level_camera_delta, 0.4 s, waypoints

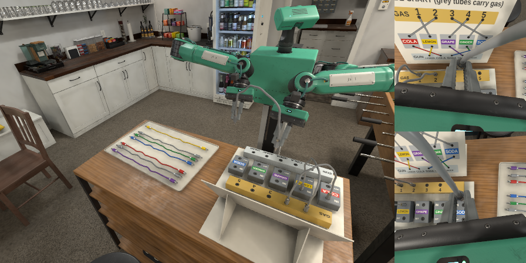R 138 439 723, -22 79 -57, -93 0 36, 14. L 255 437 543, -39 78 -48, -77 0 64, 14. Base. Camera 775, -3 57 82, 100 5 0

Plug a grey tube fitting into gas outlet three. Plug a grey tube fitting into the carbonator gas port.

R499500501500500500486 L499499501501501499486 B499520501
